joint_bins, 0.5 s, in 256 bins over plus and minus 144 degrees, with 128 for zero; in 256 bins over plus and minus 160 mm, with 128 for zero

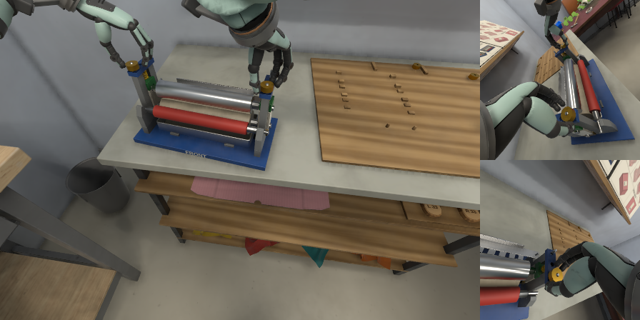R joints 141 35 -105 81 134 -113 154, 593 -47 174, 0 2 -100, 64 -77 -1, 31, tips 13 17 104, 18 61 105, 4 61 105. L joints 101 50 -42 44 145 -118 -18, 671 219 176, -2 -3 -100, -18 98 -3, 32, tips 13 -17 104, 17 -61 105, 3 -61 105. Torso joints 126. Base. Head 0 34. Camera 234 1 402, 62 0 -78, 0 -100 0

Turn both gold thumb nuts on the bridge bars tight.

122 137 138 138 113 137 107 99 128 128 128 128 128 128 128 128 128 123 137 126 148 113 148 148 99 128 128 128 128 128 128 128 128 128 128 128 128 128 128 128
